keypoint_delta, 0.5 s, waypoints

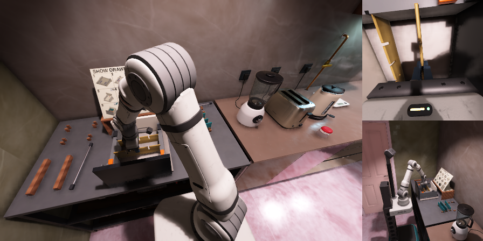R -231 608 380, -1 100 1, 21 1 -98, 5. Base. Camera 739, 0 71 70, 100 0 0

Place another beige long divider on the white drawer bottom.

R501524500500500495498500505 B500500500
